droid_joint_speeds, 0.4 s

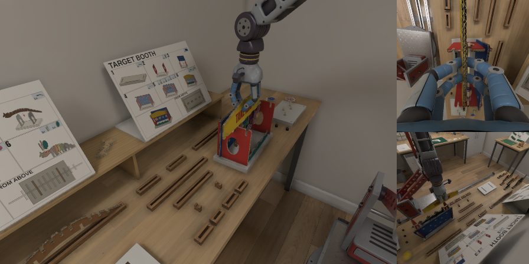R joints 98 35 94 0 51 -15, 160 -589 1041, 0 0 -100, 13 -99 0, 0, tips 18 -6 145, 18 10 145, -18 9 146, -18 -6 145. Torso joints 495. Base. Camera 780 -249 1387, -62 -56 -55, -66 75 -2

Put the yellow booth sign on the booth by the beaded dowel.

[0.19, -0.09, 0.23, 0.00, -0.14, -0.19, 1.00, 0.000, 0.000, 0.000, 0.000, 0.000, 0.000, 0.000, 0.000, 0.000, 0.000, 0.000, 0.000, 0.000, 0.000, 0.000, 0.000]
